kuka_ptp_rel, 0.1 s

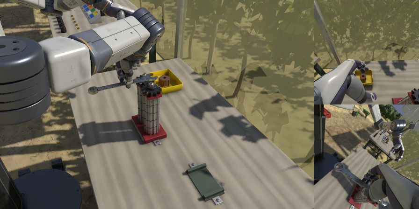R joints 88 69 -94 107 121 -66 -64, 449 -253 273, -1 0 -100, -5 100 0, 13, tips 16 32 124, 24 60 125, 6 59 125, -10 42 56, -22 41 51. L joints 53 35 -57 115 32 -74 93, 575 40 292, 15 -55 -82, -96 -26 0, 69, tips 15 -5 124, 24 -89 126, 6 -89 125, -10 -40 66, -21 -39 59. Torso joints 763. Base. Camera 274 -877 677, 32 73 -61, 92 -40 1

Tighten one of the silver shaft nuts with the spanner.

R: PTP_REL {A1 -0.33, A2 -1.38, A3 -0.39, A4 1.01, A5 -0.29, A6 -0.15, A7 -1.00}
R: GRIP(0.5)
L: PTP_REL {A1 -0.06, A2 0.02, A3 -0.01, A4 -0.03, A5 -0.04, A6 0.08, A7 -0.01}
L: GRIP(68.4)
